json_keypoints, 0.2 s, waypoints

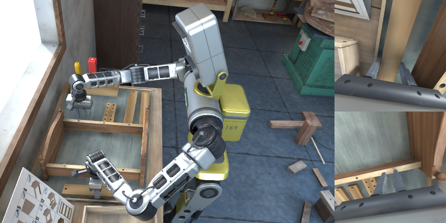R 571 -188 129, 0 0 -100, 100 -3 0, 20. L 443 156 30, 0 1 -100, -2 -100 -1, 49. Base. Camera 285 884 1166, -9 -74 -67, -99 2 11
{"right": {"points": [571.2, -188.1, 249.2, 550.9, -187.8, 129.2, 591.2, -188.8, 129.2]}, "left": {"points": [442.0, 155.8, 149.8, 441.8, 121.7, 29.6, 443.2, 191.1, 30.0]}, "base": [0.0, 0.0, 0.000]}

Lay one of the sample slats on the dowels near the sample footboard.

{"right": {"points": [567.4, -193.2, 259.2, 526.9, -189.4, 139.3, 607.1, -191.4, 139.0]}, "left": {"points": [441.9, 155.7, 169.8, 441.9, 126.7, 49.6, 443.1, 186.1, 50.0]}}
